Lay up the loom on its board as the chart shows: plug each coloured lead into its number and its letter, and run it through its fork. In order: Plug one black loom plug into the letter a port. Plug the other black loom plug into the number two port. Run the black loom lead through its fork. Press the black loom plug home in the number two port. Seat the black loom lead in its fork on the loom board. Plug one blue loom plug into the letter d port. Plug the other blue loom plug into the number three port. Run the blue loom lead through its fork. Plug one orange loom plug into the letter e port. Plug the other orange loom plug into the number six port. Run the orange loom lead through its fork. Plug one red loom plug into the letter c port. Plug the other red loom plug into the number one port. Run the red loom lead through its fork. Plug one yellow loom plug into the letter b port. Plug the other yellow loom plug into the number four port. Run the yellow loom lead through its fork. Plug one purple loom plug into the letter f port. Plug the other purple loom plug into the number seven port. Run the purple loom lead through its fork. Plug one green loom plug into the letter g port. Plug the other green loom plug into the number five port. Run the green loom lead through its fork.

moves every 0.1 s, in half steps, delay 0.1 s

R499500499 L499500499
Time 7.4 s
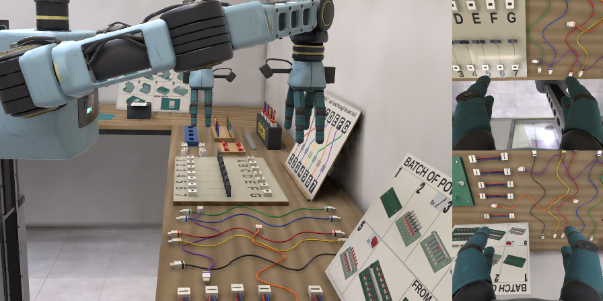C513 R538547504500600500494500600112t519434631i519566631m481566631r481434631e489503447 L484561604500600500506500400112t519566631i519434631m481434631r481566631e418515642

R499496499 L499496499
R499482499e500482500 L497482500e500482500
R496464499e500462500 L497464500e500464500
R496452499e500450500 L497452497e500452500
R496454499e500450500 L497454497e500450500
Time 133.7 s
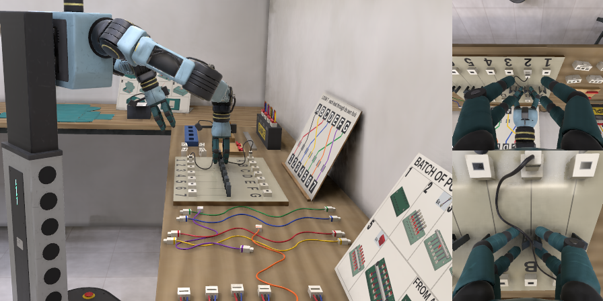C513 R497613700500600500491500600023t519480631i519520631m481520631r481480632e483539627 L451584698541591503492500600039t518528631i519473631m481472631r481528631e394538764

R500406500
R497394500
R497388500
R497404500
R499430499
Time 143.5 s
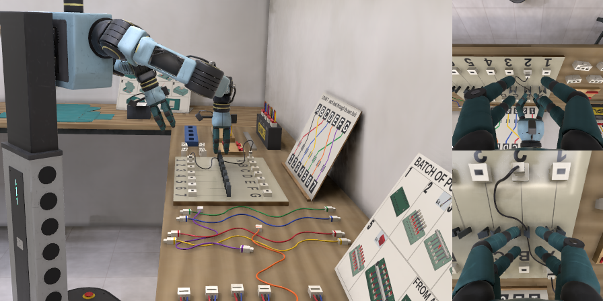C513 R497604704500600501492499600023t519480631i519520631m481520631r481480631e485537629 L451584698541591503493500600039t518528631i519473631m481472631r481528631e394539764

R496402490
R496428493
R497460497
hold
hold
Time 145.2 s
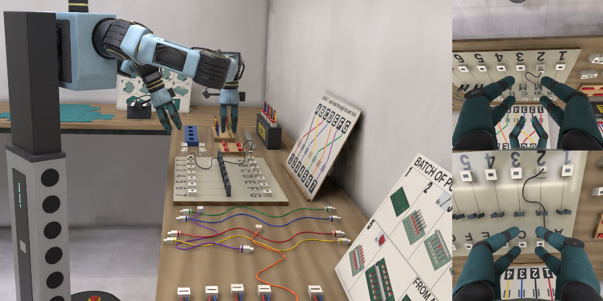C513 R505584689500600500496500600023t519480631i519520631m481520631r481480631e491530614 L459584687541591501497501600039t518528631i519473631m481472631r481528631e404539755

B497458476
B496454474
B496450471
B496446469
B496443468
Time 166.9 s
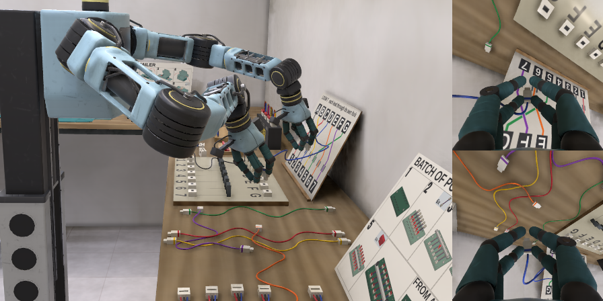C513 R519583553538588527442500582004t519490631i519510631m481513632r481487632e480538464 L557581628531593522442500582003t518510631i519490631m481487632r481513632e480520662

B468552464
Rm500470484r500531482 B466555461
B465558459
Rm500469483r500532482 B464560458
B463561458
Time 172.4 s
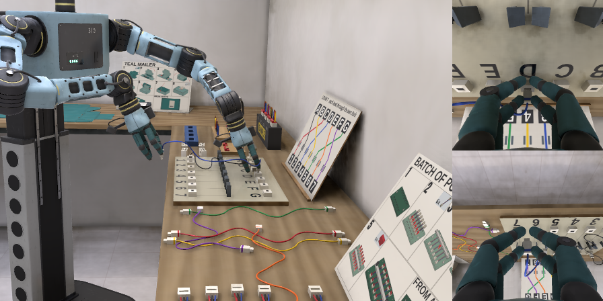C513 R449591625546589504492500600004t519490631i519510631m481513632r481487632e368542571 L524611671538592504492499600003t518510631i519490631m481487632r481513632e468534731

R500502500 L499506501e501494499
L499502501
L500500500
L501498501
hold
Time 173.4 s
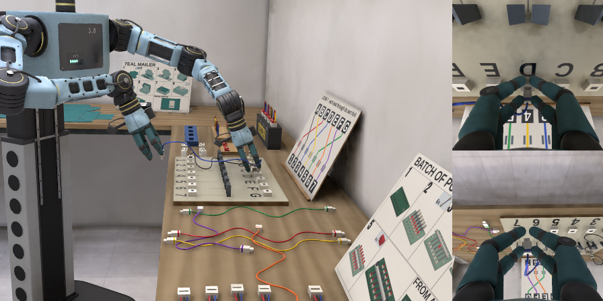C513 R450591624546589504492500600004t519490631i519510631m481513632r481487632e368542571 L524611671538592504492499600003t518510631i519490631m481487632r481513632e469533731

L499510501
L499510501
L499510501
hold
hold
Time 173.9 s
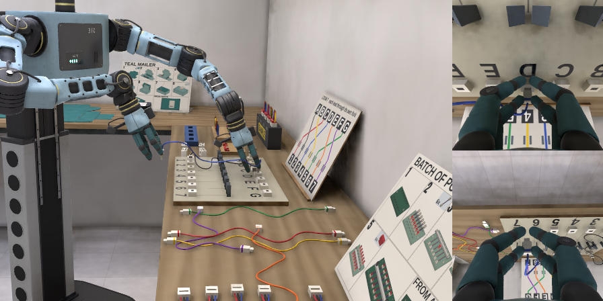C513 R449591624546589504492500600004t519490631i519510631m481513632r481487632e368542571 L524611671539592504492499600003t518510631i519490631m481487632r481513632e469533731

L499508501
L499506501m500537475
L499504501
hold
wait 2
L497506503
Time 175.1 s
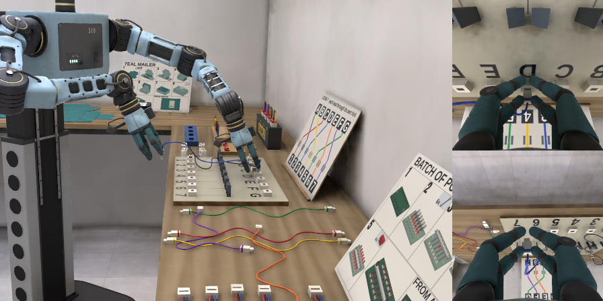C513 R449591624546589504492500600004t519490631i519510631m481513632r481487632e368542571 L524611671539592504492499600003t518510631i519490631m481487632r481513632e469533731

hold
hold
L500510503
L500512503
L500514503
hold
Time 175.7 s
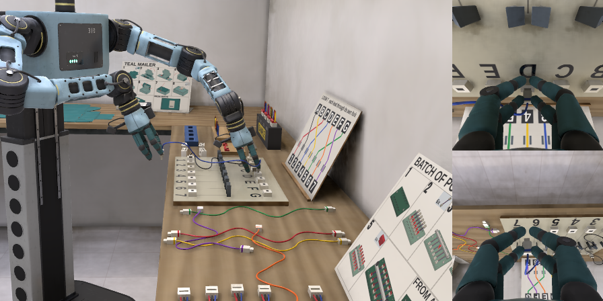C513 R449591624546589504492500600004t519490631i519510631m481513632r481487632e368542571 L524612671539592504492499600003t518510631i519490631m481487632r481513632e469533731

L499514501
hold
hold
hold
L500516503
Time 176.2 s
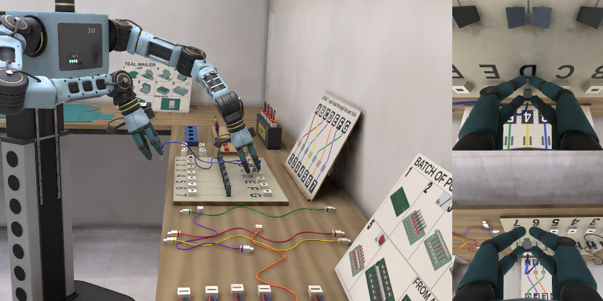C513 R449591624546589504492500600004t519490631i519510631m481513632r481487632e368542571 L524612671539592504492499600003t518510631i519490631m481487632r481513632e469533731

L499518504
L499522504
L499522504
L500516503
hold
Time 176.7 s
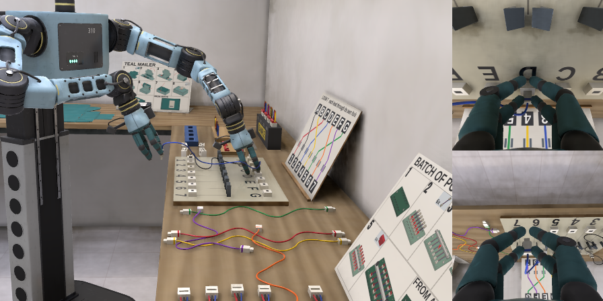C513 R449591624546589504492500600004t519490631i519510631m481513632r481487632e368542571 L524613671539592504492499600003t518510631i519490631m481488632r481513632e468534731

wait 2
L500506503
L501496501
L501496501
hold
L499498501
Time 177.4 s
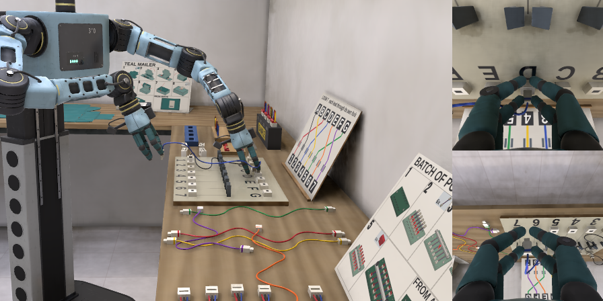C513 R450591624546589504492500600004t519490631i519510631m481513632r481487632e368542571 L524613671538592504492499600003t518510631i519490631m481488632r481513632e468534731

hold
hold
L499504501t500502500i500497500m500535476r500465476
L499508501t500514500i500485500m500524482r500476482
Lt500518500i500482500m500518485r500482485
Lm500515487r500485487
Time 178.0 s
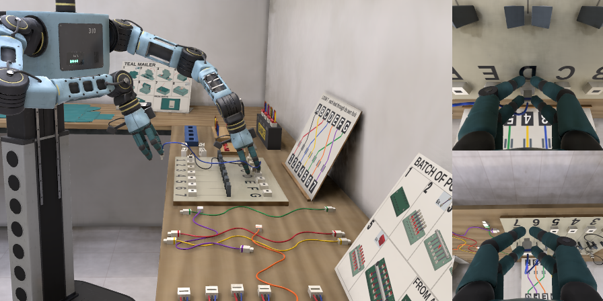C513 R450591624546589504492500600004t519490631i519510631m481513632r481487632e368542571 L524613671538592504492499600011t518514631i519486631m481487631r481513631e468534731

Lm500513490r500487490
Lm500510493r500490493
Lm500508495r500492495
Lm500506497r500495497
Lm500504498r500497499
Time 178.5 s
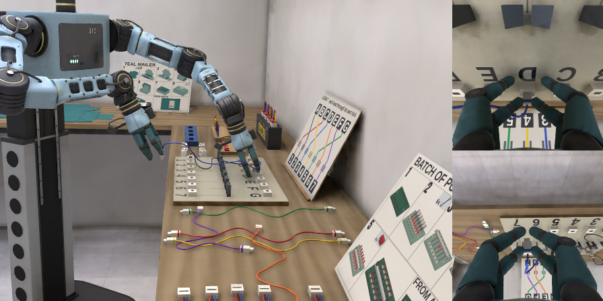C513 R450591624546589504492500600004t519490631i519510631m481513632r481487632e368542571 L524614671538593504492499600040t518528631i519472631m481486626r481513626e468534731

Lm500501500r500499500
Lm500499501r500502501
Lm500496502r500504502
Lm500494502r500506502
Lm500492503r500509503
Lm500491503r500510503
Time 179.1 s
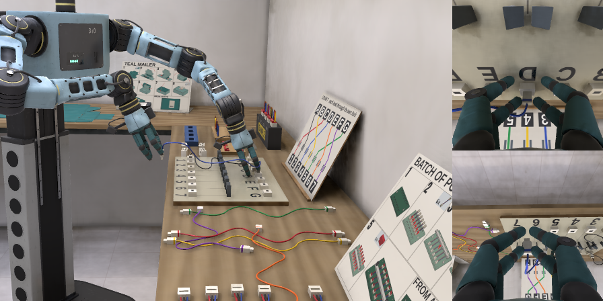C513 R450591624546589504492500600004t519490631i519510631m481513632r481487632e368542571 L524613671538592504492499600040t518528631i519472631m481482628r481518628e468534731

Lm500492502
hold
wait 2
Lr500501500
L494498500
L484484499
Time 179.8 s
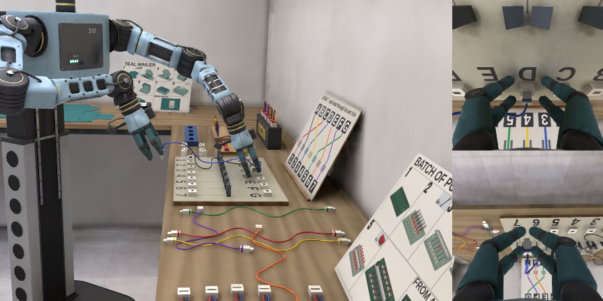C513 R450591624546589504492500600004t519490631i519510631m481513632r481487632e368542571 L524613671538592504492499600040t518528631i519472631m481473631r481527631e468534731

L469466498500498500500
L453446497499498501500
R494500500 L436434494497494506500
R489500495 L416430489492484514500e508470530
R483500492 L396432484489472523500e506474520
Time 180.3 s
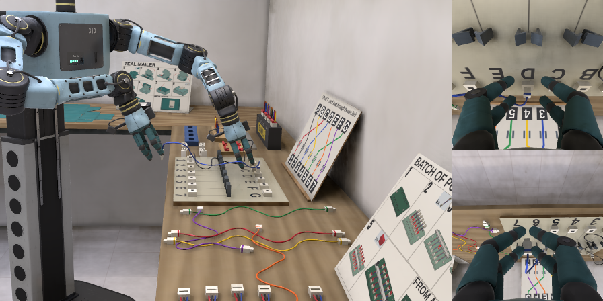C513 R450591624546589504492500600004t519490631i519510631m481513632r481487632e368542571 L517605670537593503491500600040t518528631i519472631m481472631r481528631e469531736

R477502489 L384434480488464530500e503480517
R476502488 L376434479488460536500e503486506
R474502486 L374434479490458537500e502490504
R476500488 L378438480491458536500e501492499
R479500491 L392446483494462533500
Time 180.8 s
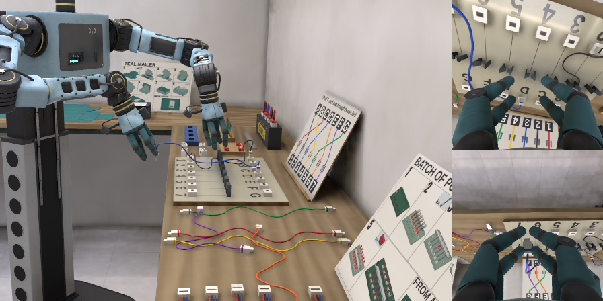C513 R445591622546589504492500600004t519490631i519510631m481513632r481487632e363541569 L492590666517599501465505594040t518528631i519472631m481472631r481528631e470526740

R483502492 L416460486496470527500
R490502496 L450476491
hold
hold
hold
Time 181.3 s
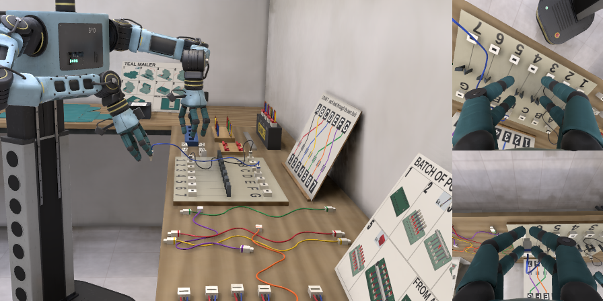C513 R442591620546589504492500600004t519490631i519510631m481513632r481487632e359540568 L476582663501600500448501585040t518528631i519472631m481472631r481528631e470526739

hold
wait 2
L500500489499506504500
L502498472497514511500
L509492445495528520500
L514490422492540526500
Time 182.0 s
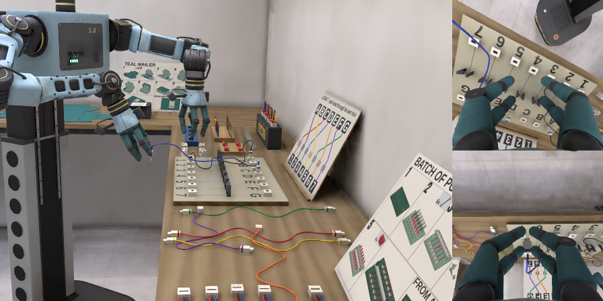C513 R442591620546589504492500600004t519490631i519510631m481513632r481487632e359540568 L476582661498600499450499587040t518528631i519472631m481472631r481528631e470526737

L518486409489546529500
L516486408488548530500
L511488425488540524500
L506492445489528517500
L502496472493516510500
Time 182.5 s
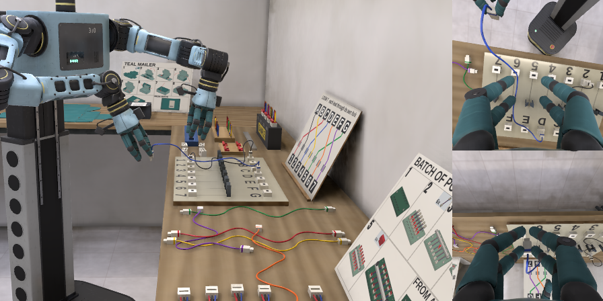C513 R442591620546589504492500600004t519490631i519510631m481513632r481487632e360540568 L479579643475597497480498598040t518528631i519472631m481472631r481528631e468526717

hold
L500500497
hold
hold
hold
hold
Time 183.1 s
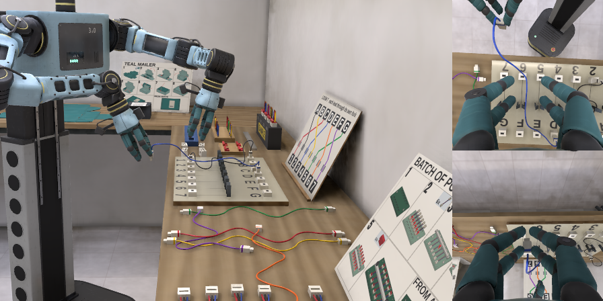C513 R442591620546589504492500600004t519490631i519510631m481513632r481487632e359540568 L479578639471596496487500599040t518528631i519472631m481472631r481528631e467526712

hold
hold
hold
L500502503
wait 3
L501516501500498494500
L503532500501498487500
L506558500502496477500
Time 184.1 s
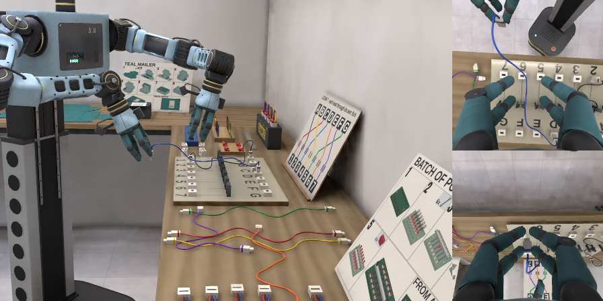C513 R442591620546589504492500600004t519490631i519510631m481513632r481487632e359540568 L480580639472596496487500599040t518528631i519472631m481472631r481528631e467526712

L506576500504496473500
L504582498502496477500e494522500
L501572499501498484500
L499554501500498492500
L496534502
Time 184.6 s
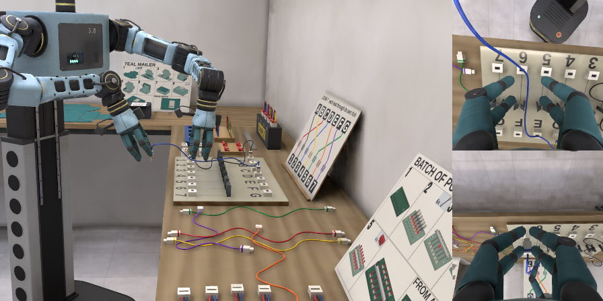C513 R442591620546589504492500600004t519490631i519510631m481513632r481487632e359540568 L481595638487599498485500599040t518528631i519472631m481472631r481528631e466530712

L497518503
L499508501
hold
hold
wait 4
Lt500485500i500508501m500507501r500493501
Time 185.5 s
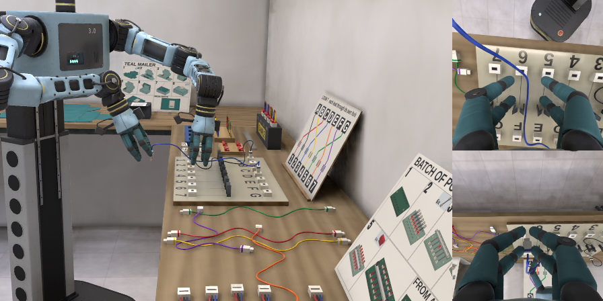C513 R442591620546589504492500600004t519490631i519510631m481513632r481487632e359540568 L481598638488599498484500599040t518528631i519472631m481472631r481528631e465532712

Lt500484500i500511499m500511499r500489499
Lt500484499i500512499m500511499r500488499
Lt500485497i500512498m500512498r500488498
Li500512498m500511498r500489498
Lt500494498i500511497m500511497r500489497
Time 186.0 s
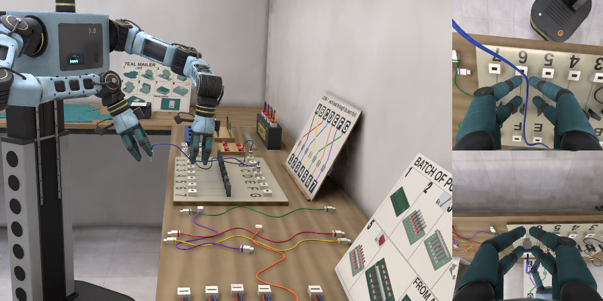C513 R442591620546589504492500600004t519490631i519510631m481513632r481487632e359540568 L481598638488599498484500599004t518506630i519486630m481485630r481514630e465532712

Li500511497m500511497r500489497
hold
Lm500507498r500493498
hold
Li500509496
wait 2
R506502520 L503500514501502499500
R515504542 L511500532500502497500
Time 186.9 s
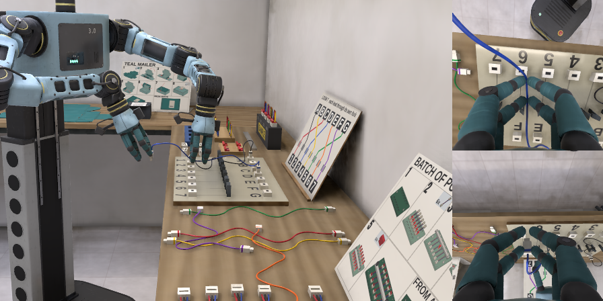C513 R442591620546589504492500600004t519490631i519510631m481513632r481487632e359540568 L481598638488599498484500599001t518506630i519490631m481491630r481508630e465532712

R530506579503500500500 L521500559500502494500
R544508608 L529502583500504494500
R550510628506500500500 L535502597501504493500
R553508633 L536502601503506494500e513488590
R553508636504500498500 L536500601503504494500e509484589
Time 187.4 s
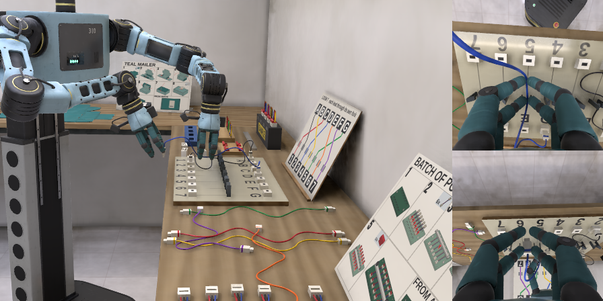C513 R451592640546589506492497600004t519490631i519510631m481513632r481487632e374547576 L487598653493600498487501599001t518506630i519490631m481491630r481508630e468532725

R553508636504498498500 L536500601503506494500
R553508636506498500500 L536502604503504494500
R553510633507498498500 L536502601501504493500
R547518625 L533506593501504493500
R542524609504500498500 L529512580503504494500
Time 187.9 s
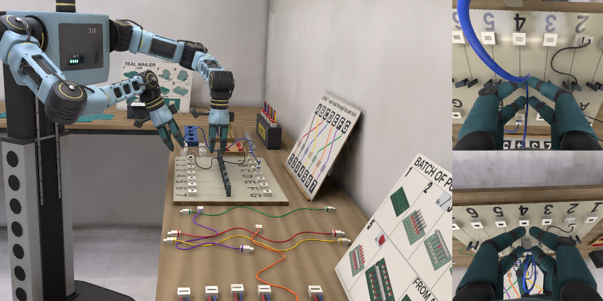C513 R463595670545589510491494599004t519490631i519510631m481513632r481487632e394553598 L496598676498600499490501600001t518506630i519490631m481491630r481508630e469529744

R527532576504500498500 L518520556
R514534544 L511522532501502499500
R505526515 L503516514
L499508504
L497504500501500499500
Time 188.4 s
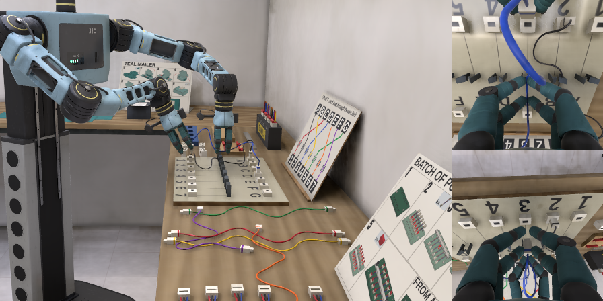C513 R468600683545588511491492599004t519490631i519510631m481513632r481487632e400554613 L499602685500600500492500600001t518506630i519490631m481492630r481508630e467529753

hold
L499500499
hold
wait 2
L497500497
hold
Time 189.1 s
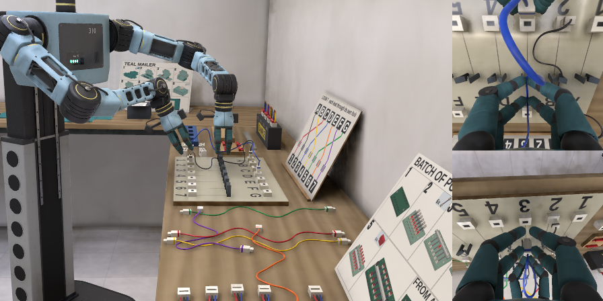C513 R468601683546588511491492599004t519490631i519510631m481513632r481487632e400554613 L499602685500600500492500600001t518506630i519490631m481492630r481508630e467529752

hold
hold
hold
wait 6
R496512499 L496524502
R496522499499500501500 L496548502
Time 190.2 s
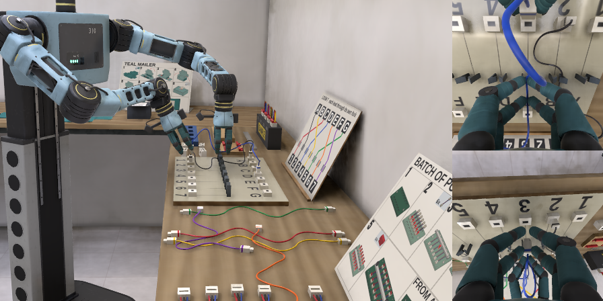C513 R468601683546588511491492599004t519490631i519510631m481513632r481487632e400554613 L499602685500600500492500600001t518506630i519490631m481492630r481508630e467529752

R496530499 L496564502
R497532500497500500500 L496564502e498520484
R497530500 L497556500e498516487
R497528500 L497546503e498512490
R497520500 L497530506
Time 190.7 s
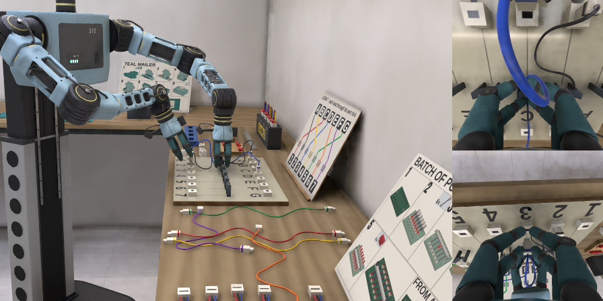C513 R467607683545589510491493599004t519490631i519510631m481513632r481487632e399556614 L499615685500600500492500600001t518506630i519490631m481491630r481508630e467534750

R497514500 L496514510
R497510500 L497502511
L497496511i500514494
L497490509
R499504499 L497484503
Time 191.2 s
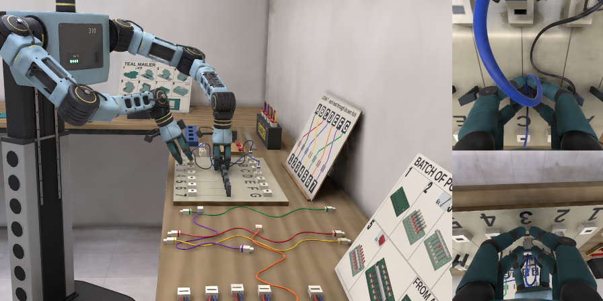C513 R467609683545589510491493599004t519490631i519510631m481513632r481487632e398557615 L499617687500600500492500600000t518507630i519490631m481491630r481508630e466534751

L497486500
hold
hold
hold
R497504500
R497508500
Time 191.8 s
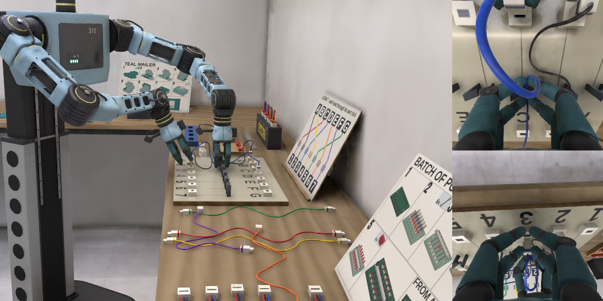C513 R467610683545589510491493599004t519490631i519510631m481513632r481487632e398557615 L499615688500600500492500600000t518507630i519490631m481491630r481508630e466533752

R497512500
R497514500
R497512500
R499512499
R499514499m500463475
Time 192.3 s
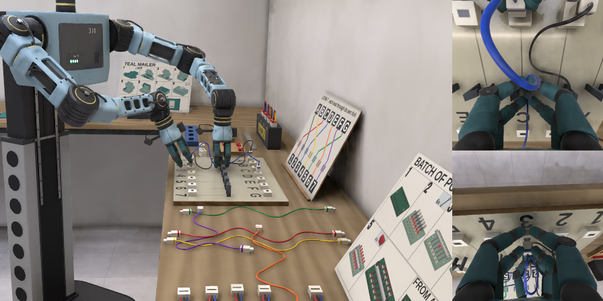C513 R467612683546588510491493599004t519490631i519510631m481513632r481487632e398557615 L499614688500600500492500600000t518507630i519490631m481491630r481508630e466533752

R499516499
R499516499
hold
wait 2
R500514497
R500518497
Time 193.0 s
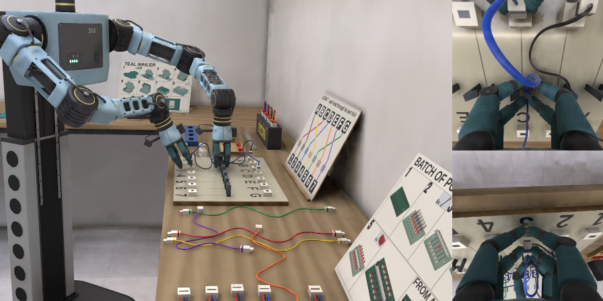C513 R467613683546588511491493599004t519490631i519510631m481512632r481487632e397558615 L498614688500600500492500600000t518507630i519490631m481491630r481508630e466533752

R500520497
R500522497
Rr500537475
R500514497500500503500
R500514497
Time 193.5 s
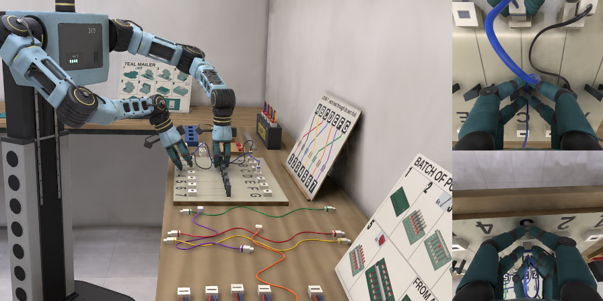C513 R467614683547588511491493599004t519490631i519510631m481513632r481488632e397558615 L498614688501600500492500600000t518507630i519490631m481491630r481508630e466533752

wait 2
R499504499
R499496499
R500496500 L500502500
R499496499
hold
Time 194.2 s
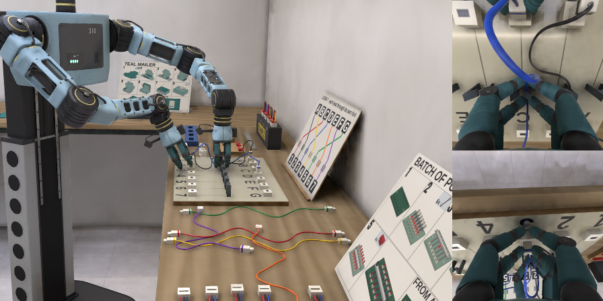C513 R467614683545588511491493599004t519490631i519510631m481513632r481488632e397558615 L499615688500600500492500600000t518507630i519490631m481491630r481508630e466533752

hold
hold
R499504499t500487500i500513500m500474481r500525481 Lt500514501i500489501m500487502r500513502
R499508499t500482500i500518500m500481485r500518485 Lt500517501i500487501m500485502r500515502
Rm500484486r500515486 Lt500516501i500485501m500485502r500515502
